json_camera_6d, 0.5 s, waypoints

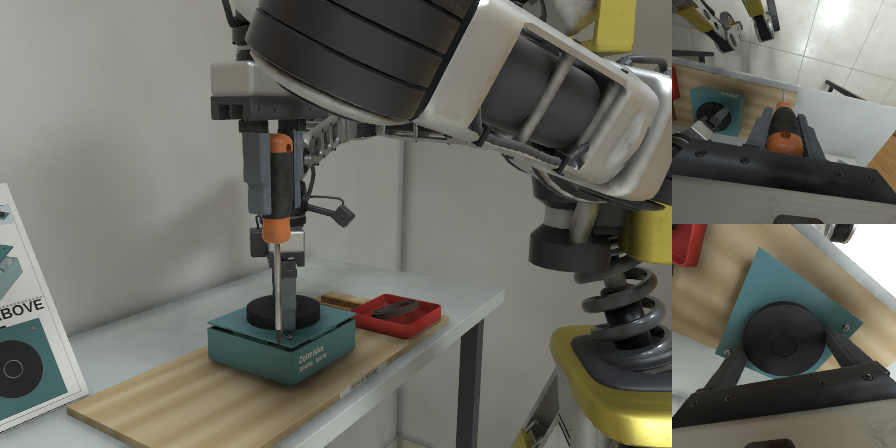R -74 117 846, -1 98 20, 18 19 -96, 102. L -57 -24 561, 0 98 19, -56 16 -81, 33. Base. Camera 368, 0 -98 -19
{"right": {"position": [-0.074, 0.117, 0.846], "rotation": [0.983, -0.025, 0.181, 0.183, 0.195, -0.964], "gripper": 0.102}, "left": {"position": [-0.057, -0.024, 0.561], "rotation": [0.828, 0.108, -0.551, -0.561, 0.162, -0.811], "gripper": 0.033}, "base": [0.000, 0.000, 0.000]}

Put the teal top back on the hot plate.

{"right": {"position": [-0.076, 0.115, 0.851], "rotation": [0.983, -0.026, 0.182, 0.184, 0.195, -0.963], "gripper": 0.087}, "left": {"position": [-0.057, -0.025, 0.561], "rotation": [0.828, 0.109, -0.551, -0.561, 0.162, -0.812], "gripper": 0.023}, "base": [0.000, 0.000, 0.000]}
